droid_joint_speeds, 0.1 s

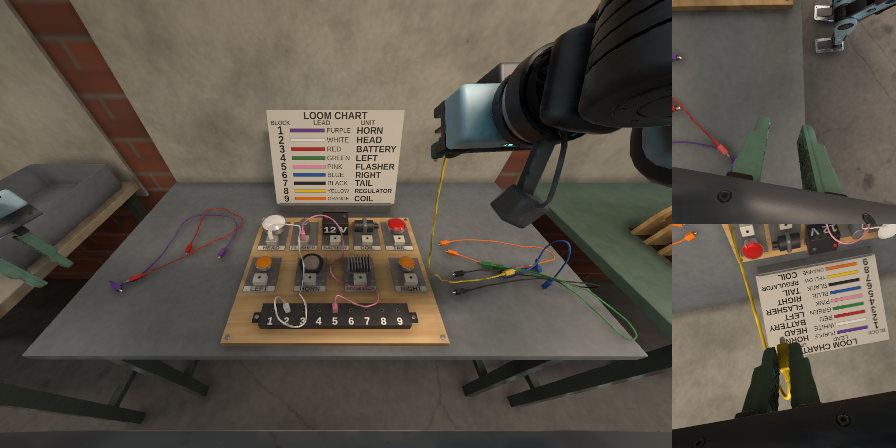R joints 130 43 -70 130 70 -98 77, 475 -152 400, 75 7 -66, -9 100 0, 11. L joints 136 87 -101 102 111 -99 93, 389 469 233, -7 -29 -95, -96 26 -1, 28. Torso joints 430. Base. Head 0 45. Camera 183 0 543, 71 0 -70, 0 -100 0

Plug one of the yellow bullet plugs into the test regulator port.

[-0.40, -0.48, -0.54, 0.00, -0.51, -0.20, 0.86, 1.00, -0.05, -0.01, -0.04, -0.01, -0.01, 0.05, -0.02, 0.75, 0.016, 0.000, 0.000, 0.00, 0.00, 0.00]
